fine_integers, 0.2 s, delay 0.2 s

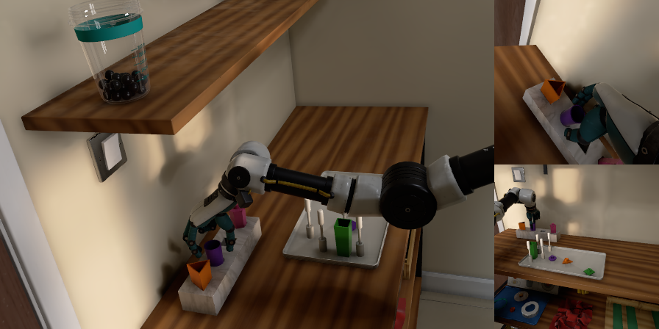R 717 -210 89, 2 -1 -100, 96 28 2, 53, tips 15 13 125, 24 80 125, 6 81 126, -10 41 62, -22 39 56. Base. Camera 330 637 758, 28 -84 -46, -96 -25 -14
71709,-21009,8885,18703,24916,55,5278,1465,1271,12474,2410,8032,12544,624,8066,12554,-958,4064,6156,-2155,3920,5578,0,0,0

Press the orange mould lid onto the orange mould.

71756,-21074,9395,18702,24915,53,4377,1465,2366,12473,2410,7532,12544,624,7566,12554,-957,4057,6562,-2160,3909,5885,3,11,0
